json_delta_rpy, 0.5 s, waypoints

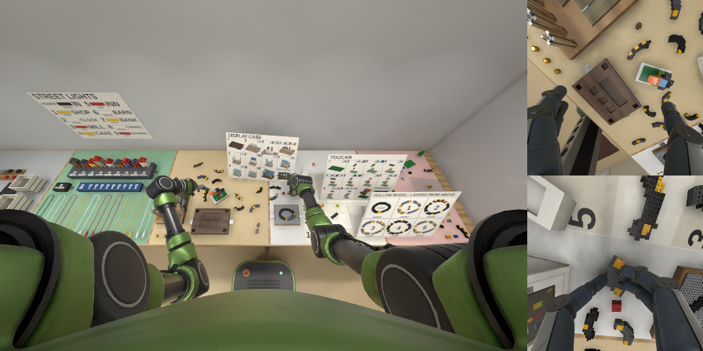R 581 -178 19, -2 -1 -100, -97 -25 2, 18, tips 0 -19 145, 12 15 147, -12 16 147. L 452 340 191, 0 0 -100, 74 -67 0, 126, tips 0 75 145, 12 -74 147, -12 -74 147. Base. Head 0 59. Camera 101 1 1006, 51 0 -86, 0 -100 0

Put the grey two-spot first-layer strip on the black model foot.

{"right": {"position": {"x": -65.4, "y": 36.5, "z": 57.9}, "rotation": {"roll": 0.0, "pitch": -0.1, "yaw": 10.1}, "grip": 0.03, "thumb": {"thumb_x": 0.0, "thumb_y": 5.1, "thumb_z": -1.4}, "index": {"index_x": 0.0, "index_y": -3.4, "index_z": -0.3}, "middle": {"middle_x": 0.0, "middle_y": -4.8, "middle_z": -1.3}}, "left": {"position": {"x": 0.4, "y": 0.0, "z": 0.2}}, "base": {"forward": 0.0, "left": 0.5, "turn_left": 0.0}}
